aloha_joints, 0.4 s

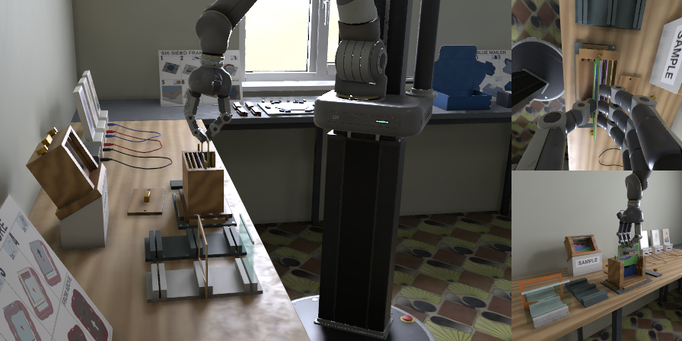R joints 10 18 -45 127 10 42 -24, 333 -340 221, 5 -9 -99, 56 -83 10, 0, tips 0 -11 175, 30 10 177, 0 9 177, -30 9 178. Torso joints 778. Base. Camera 1735 383 596, -88 -36 -29, -39 92 2
[0.178, 0.309, -0.782, 2.216, 0.167, 0.733, -0.418, 0.00, 0.000, -0.011, 0.175, 0.030, 0.010, 0.177, 0.000, 0.009, 0.177, -0.030, 0.009, 0.178, 0.778, 0.000, 0.000, 0.000]

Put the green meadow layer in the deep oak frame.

[0.286, 0.409, -0.672, 2.243, 0.347, 0.602, -0.509, 0.00, 0.000, 0.007, 0.167, 0.030, -0.001, 0.173, 0.000, -0.002, 0.173, -0.030, -0.001, 0.173, 0.779, 0.000, 0.000, 0.000]
